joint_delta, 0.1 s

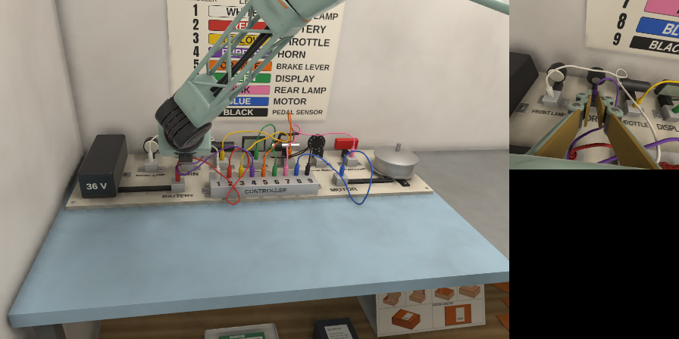R joints -55 70 71 -86 40 126, 847 787 926, 79 0 -61, 0 -100 0, 12. Torso joints 252. Base. Camera -120 771 1414, 86 -17 -49, -16 -99 6

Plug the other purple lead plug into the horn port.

R503506494515490485488 B500500500
